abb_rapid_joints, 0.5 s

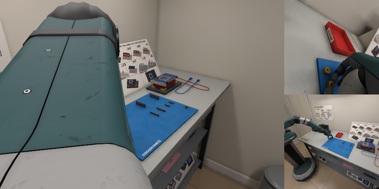R joints -48 69 65 9 0, 538 546 6, 0 0 -100, 67 74 0, 7, tips 18 31 106, 18 62 108, 6 43 74. Torso joints 714. Base. Camera 125 25 478, 72 54 -43, 60 -80 2
MoveAbsJ [-47.7,69.2,65.0,8.6,-0.2], vmax, fine, tool0;
g_MoveTo 7.0;
Set_thumb [17.7,30.8,106.0];
Set_index [18.0,62.1,107.8];
Set_middle [6.0,43.5,73.9];
Set_torso [714.5];
Set_base [0.0,0.0,0.0];

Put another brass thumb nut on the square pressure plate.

g_MoveTo 3.3;
Set_thumb [17.6,33.0,106.1];
Set_index [18.4,56.9,106.7];
Set_middle [6.0,43.5,73.4];
Set_base [-0.2,0.0,0.0];
